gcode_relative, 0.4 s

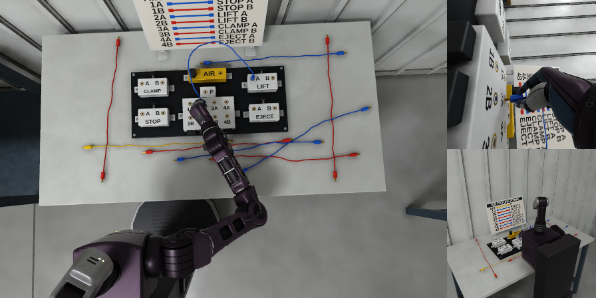R 562 -220 929, 77 -16 -62, 47 79 39, 1, tips 5 30 104, 13 50 106, 6 38 53, -8 36 47, -18 35 43. Base. Camera 255 -300 2113, 11 0 -99, -4 -100 -1

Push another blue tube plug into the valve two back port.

G91 G1 X0.1 Y0.0 Z-2.8 A0.0 B0.0 C0.0 S0.0
